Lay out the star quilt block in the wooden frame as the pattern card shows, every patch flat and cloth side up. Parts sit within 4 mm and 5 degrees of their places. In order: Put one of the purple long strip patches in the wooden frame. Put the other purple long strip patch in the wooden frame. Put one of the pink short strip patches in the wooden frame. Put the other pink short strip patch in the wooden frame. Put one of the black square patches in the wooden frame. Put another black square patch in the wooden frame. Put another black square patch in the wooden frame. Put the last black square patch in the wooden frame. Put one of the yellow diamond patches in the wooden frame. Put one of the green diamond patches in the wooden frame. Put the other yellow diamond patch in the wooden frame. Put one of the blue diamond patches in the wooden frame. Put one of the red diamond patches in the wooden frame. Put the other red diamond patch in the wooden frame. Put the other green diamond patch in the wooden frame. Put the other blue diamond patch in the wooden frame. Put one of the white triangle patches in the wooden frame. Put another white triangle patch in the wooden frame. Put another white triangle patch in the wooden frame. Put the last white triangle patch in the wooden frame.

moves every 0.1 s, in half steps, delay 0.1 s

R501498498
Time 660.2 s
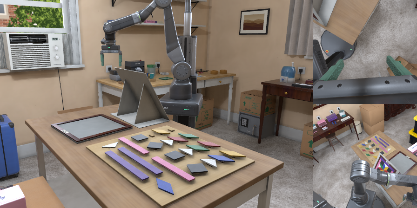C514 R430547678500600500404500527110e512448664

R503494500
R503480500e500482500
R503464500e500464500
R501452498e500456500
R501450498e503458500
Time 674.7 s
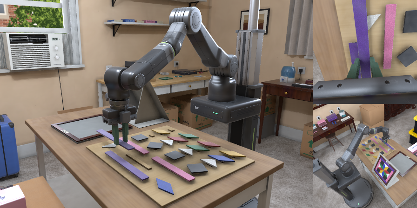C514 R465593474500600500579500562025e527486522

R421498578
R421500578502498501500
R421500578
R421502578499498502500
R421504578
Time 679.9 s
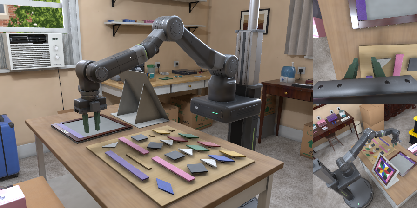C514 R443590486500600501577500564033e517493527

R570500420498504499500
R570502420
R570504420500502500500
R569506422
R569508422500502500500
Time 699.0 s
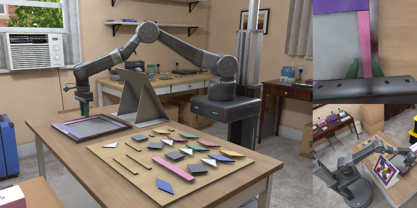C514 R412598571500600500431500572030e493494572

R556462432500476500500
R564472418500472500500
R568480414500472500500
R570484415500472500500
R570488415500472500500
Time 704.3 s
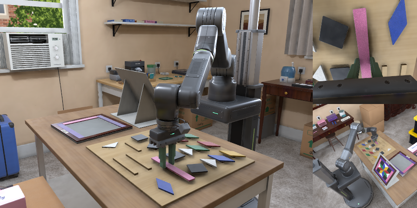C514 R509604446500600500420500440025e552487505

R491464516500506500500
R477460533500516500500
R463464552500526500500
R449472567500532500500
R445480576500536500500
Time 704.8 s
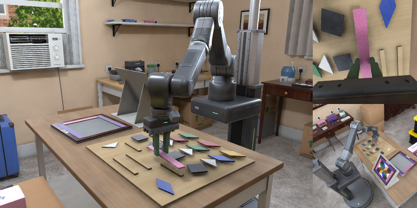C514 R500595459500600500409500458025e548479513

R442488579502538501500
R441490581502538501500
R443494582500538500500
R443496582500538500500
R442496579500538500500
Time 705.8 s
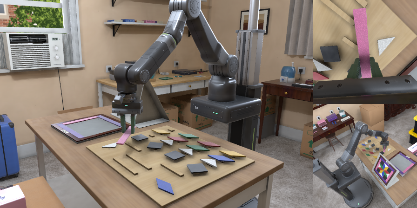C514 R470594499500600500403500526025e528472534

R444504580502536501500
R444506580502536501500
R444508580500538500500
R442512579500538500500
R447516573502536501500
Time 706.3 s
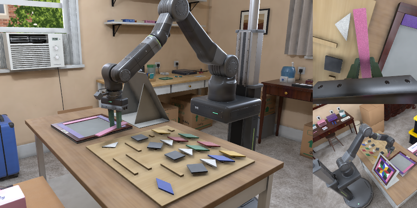C514 R454596521501600500418501557025e517474544

R453518565500532503500
R463518552499526502500
R474518541500520500500
R483516525502514501500
R492510514502508501500
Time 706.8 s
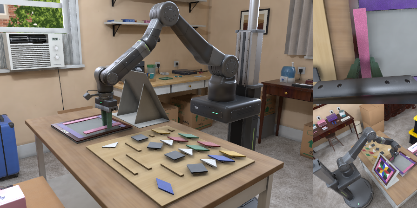C514 R445601534500600500433500574025e509479550

R498504506500504500500
hold
hold
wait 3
R504500498
hold
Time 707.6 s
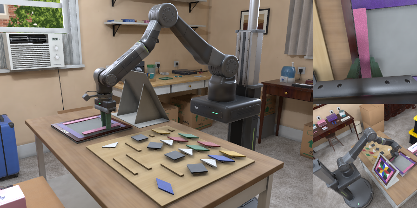C514 R444602534500600500434500576025e509479550

hold
hold
R504502501
R504508501500502500500
R503510502
R502508501
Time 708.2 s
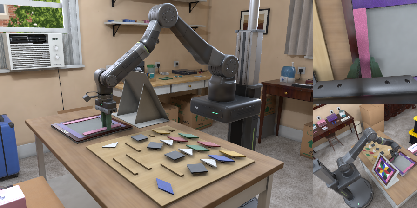C514 R445604534500600500435500576025e508480550

R504502498
R505498496499500502510
R504498498499500502505
R503498500500500500500
hold
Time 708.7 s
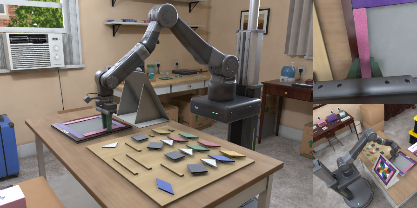C514 R445604534500600500435500576035e509480550

hold
hold
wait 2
R503482500
R507462498500500500531
R522448487
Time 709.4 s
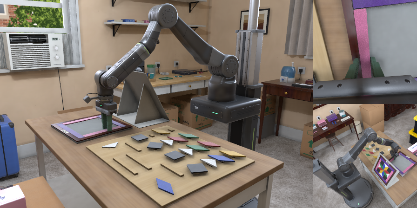C514 R445602534500600500435500576030e510478550

R539444475500502500500
R560456460500504500500
R576472452
R584486446500502500500
R585494444500504500500
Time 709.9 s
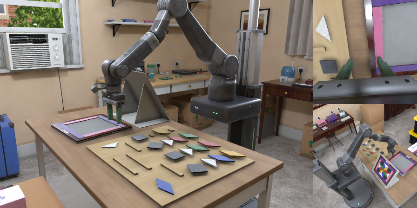C514 R460591524500600500437500577061e523467546

R585506444
R583512447500502500500
R571520456500504500500
R557524465
R537526478
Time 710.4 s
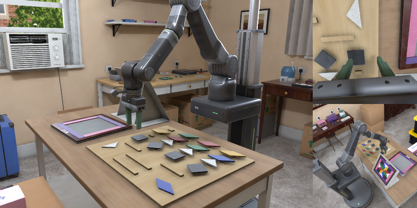C514 R480595510499600500439499579061e533465537

R521522489
R510512497
hold
hold
hold
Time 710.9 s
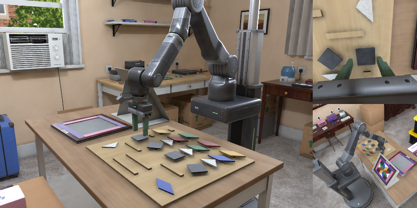C514 R484598508500600500439500579061e533466535

hold
hold
R499498502
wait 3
R500514503500502500500
R498526503
R499526502
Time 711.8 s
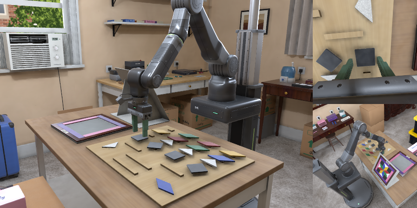C514 R484601508500600500440500580061e531468534

R502516501
R502506501
hold
R499498502500500500489
hold
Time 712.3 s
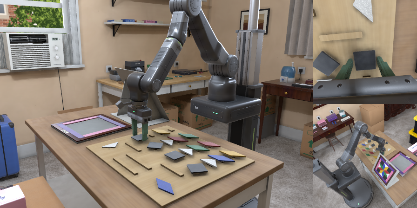C514 R483604508500600500440500580061e531470533

R502500501
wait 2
R502498501
R502496501500500500496
R499480504
R493464510
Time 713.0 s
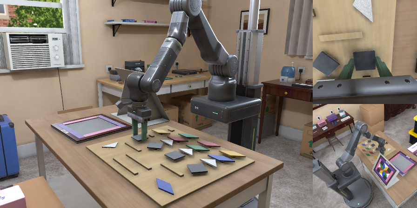C514 R484603508500600501440500580054e531469534

R478458526500498500500
R462460544
R446470562500498500500
R438482571500496500500
R435494576500496500500
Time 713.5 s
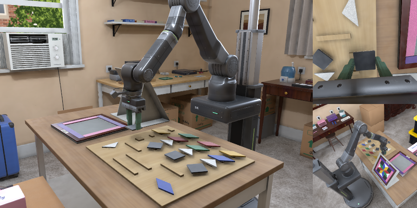C514 R472594521500600500438500579053e527464544

R432500576
R432506576500498500500
R436510574500496500500
R440514570
R447518563500496503500
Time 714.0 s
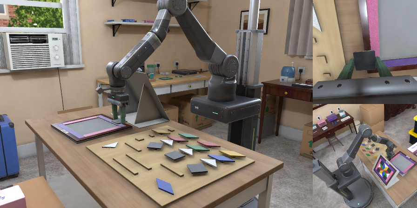C514 R455595539501600500436501577053e515469555

R458522549
R471524535
R483520520
R493516510
R498506503500498500500
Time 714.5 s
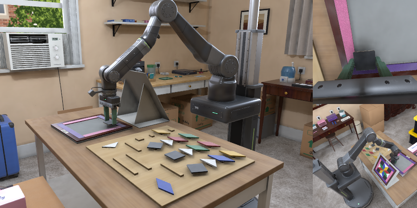C514 R446601549500600500435500576053e508475558

R502500501
R503498500500500500500
hold
hold
R503504500
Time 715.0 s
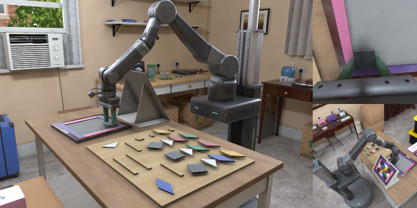C514 R446602549500600500435500576053e508475558

R503510500
R503510500
R503506500
R504502501
R507500500500500500510
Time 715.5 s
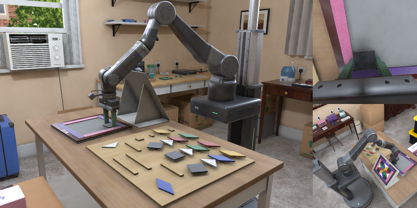C514 R447604549500600500435500576053e507476558

R506498499500500500504
hold
hold
hold
hold
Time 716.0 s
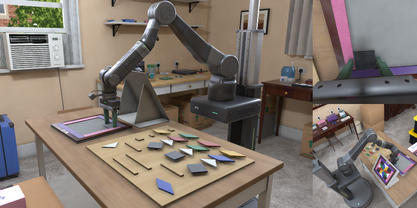C514 R447604549500600500435500576057e507476558

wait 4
R504498501
hold
hold
R503500500
hold
R503496500
R504480498
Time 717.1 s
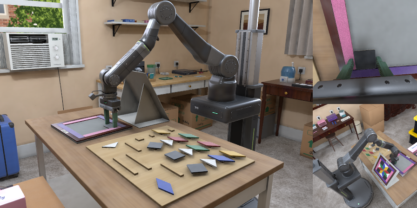C514 R447604549500600500435500576057e508476558

R509462492500500500503
R522450474
R538448456500502500500
R554458438
R564470426500502500500
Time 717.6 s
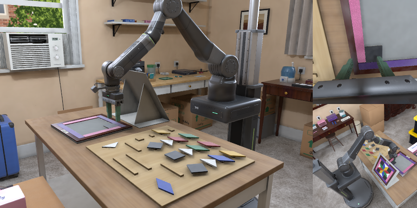C514 R455593540500600500435500576060e517467555

R568480421500502500500
R570486420500502500500
R570490420500502500500
R569494419
R570498420500502500500
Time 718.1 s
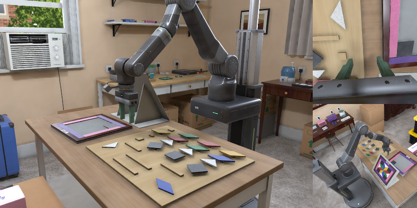C514 R473590518500600500437500577060e529462544

R570498420
R570498420
R569500422498502499500
R568504421
R568506421
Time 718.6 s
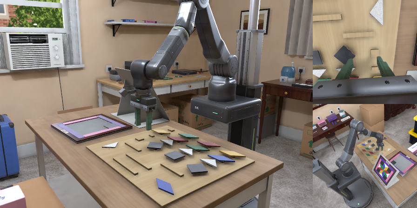C514 R491590496500600500438500578060e541462532

R570506420500502500500
R569508422
R568512421
R565514424498502499500
R558520434
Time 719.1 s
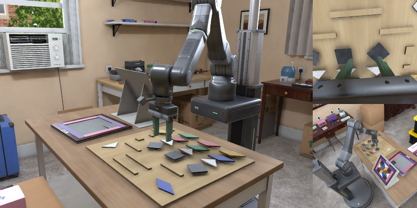C514 R510593474500600501439499579060e552467521

R547522448
R532522464
R520516480
R509508492
hold
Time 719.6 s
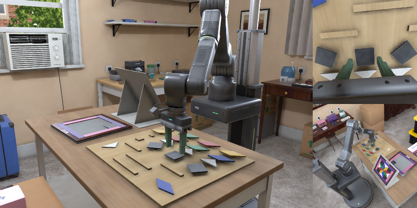C514 R518599465500600501439500580060e556472514

R500498503
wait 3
R499498504
hold
hold
R499498502
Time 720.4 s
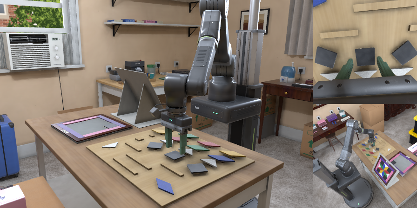C514 R518599465500600500439500580060e556472514

hold
hold
R499512504
R499524504
R498524503500502500500
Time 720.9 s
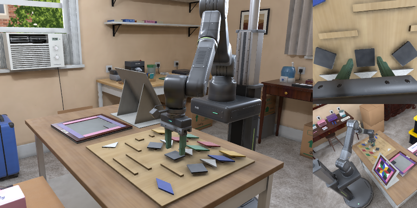C514 R517602465500600500440500580060e555474513

R499514502
R500506503
hold
hold
R500498503499500502490
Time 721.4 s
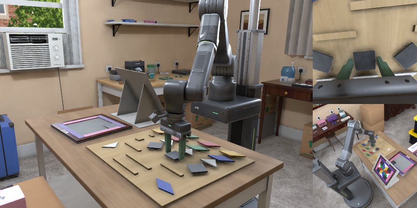C514 R517604465500600500440500580060e555475512

hold
hold
hold
hold
hold
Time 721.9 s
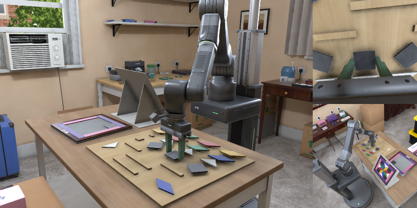C514 R517604465500600500440500580054e555475513

R500494503
R496482505500500500496
R487466510
R466460525
R445464539500498500500
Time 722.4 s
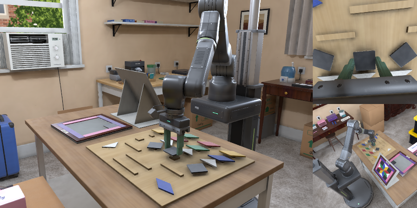C514 R514598467500600500440500580054e554471516

R428474548
R420482555501498498500
R414486558
R414490558500498500500
R415494559
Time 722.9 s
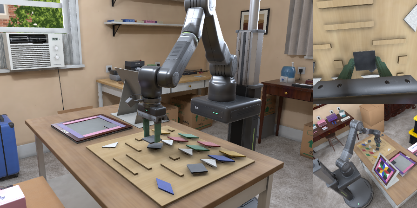C514 R492593481501600500438500579053e541470525

R416496557499498502500
R414498558
R415500559502498501500
R415500559
R415500556
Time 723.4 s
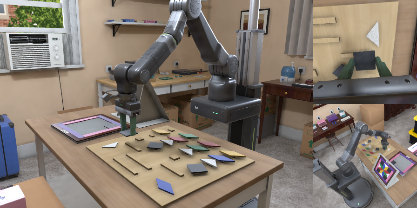C514 R469593497500600500437500578053e528473532

R416502557500498500500
R416504557
R416504557499498502500
R415508556
R415510556
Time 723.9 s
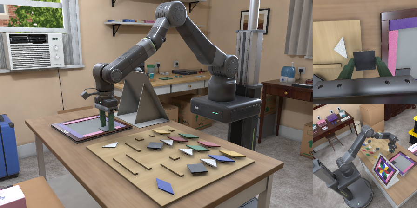C514 R445595512500600500436500577053e514481541

R418512556500498500500
R423514552
R431516548
R444518538500498503500
R458518529
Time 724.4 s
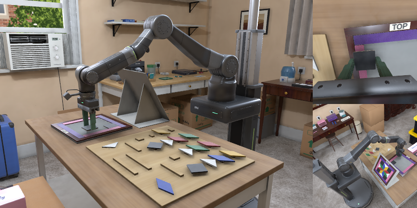C514 R424600526500600500435500576053e502493547

R474516518
R488512509
R498504503
hold
R502498501
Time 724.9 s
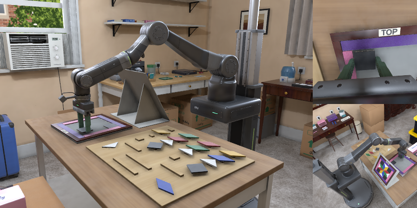C514 R421602528500600500435500576053e499497549

hold
hold
hold
R504498498
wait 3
R503504500
R504510498
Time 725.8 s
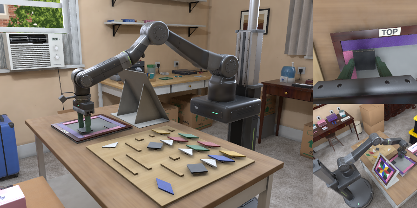C514 R421602527500600500435500576053e499498548

R504510498
R501506498
R501502498
R501498496500500500510
R502498494500500500504
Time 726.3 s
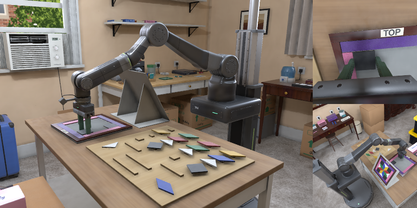C514 R421604527500600500435500576053e499499548

hold
hold
hold
hold
hold
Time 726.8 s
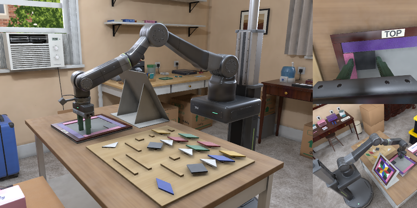C514 R421604526500600500435500576057e499499548

hold
R506480499
R513460492500502500503
R533448477500506500500
R555452461500508500500
R573460447500510500500
R584470438500512500500
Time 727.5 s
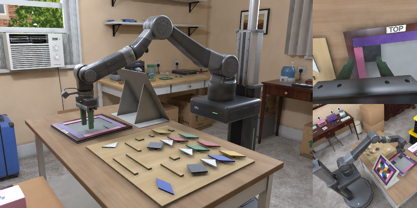C514 R430594520500600500438500579060e507487545

R588480434500512500500
R589486432500512500500
R591490433501512498500
R591492433501512498500
R591494433500512500500
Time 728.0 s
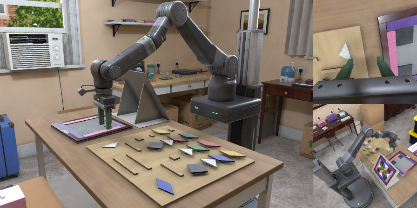C514 R453590502500600501448499585060e522477535

R591496433500512500500
R590498435498512499500
R590498435498512499500
R590498435500512500500
R590500435500512500500
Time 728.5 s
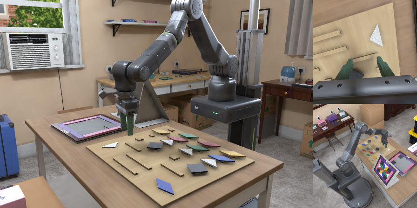C514 R478590483500600500458500591060e536472526

R590502435500512500500
R590502435498512499500
R588504434498512499500
R588504434500512500500
R590506435500512500500
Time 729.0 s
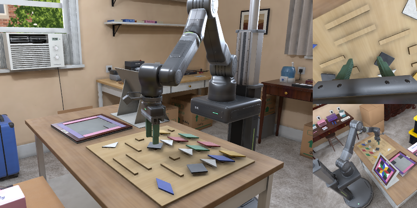C514 R502591465500600500469500595060e550472517

R588508436498512499500
R588512436498512499500
R586514437500512500500
R577518445500510500500
R561520456498508499500
